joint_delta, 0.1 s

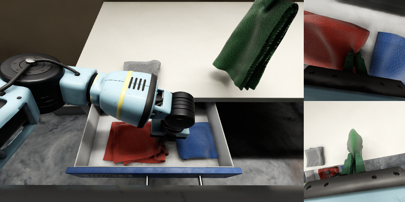R joints 145 49 -84 96 91 -96 47, 580 -276 1063, 37 1 -93, 1 -100 0, 8. L joints 113 1 -105 97 79 -84 98, 390 -39 697, 0 14 -99, -1 -99 -14, 8. Torso joints 317. Base. Head 0 56. Camera 213 0 1205, 56 0 -83, 0 -100 0

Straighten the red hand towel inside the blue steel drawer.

R500500500500500500500496 L518517513528516479505496 B500500500 E500500
